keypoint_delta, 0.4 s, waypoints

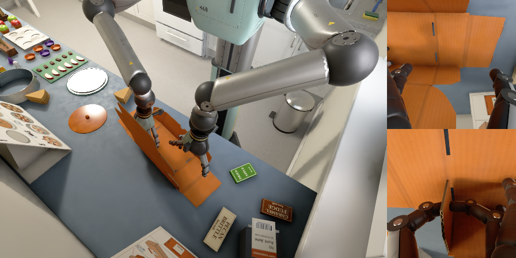R -206 785 522, -19 98 -4, 67 10 -74, 0, tips 0 -12 128, 23 80 144, 0 4 129, -23 78 145. L 16 680 352, -12 99 -5, 64 4 -77, 121, tips 0 70 145, 23 -99 132, 0 -68 147, -23 -98 133. Base. Camera 1672, 2 81 58, 100 -3 0

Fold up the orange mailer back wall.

R507509493486494515485498515t500519487i500498501m500473477r500500500 L521511460436510546513477524t500487500i500497497m500517500r500495496 B500500500
